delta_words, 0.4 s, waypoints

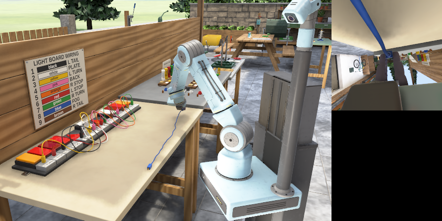R 103 572 1655, 25 70 67, -94 0 35, 12. Base. Camera 1460, 0 33 94, 100 0 0

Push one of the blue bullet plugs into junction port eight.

R left 64 up 45 near 30 tipnear 14 cw 17 tipleft 8 close 12 B500500500
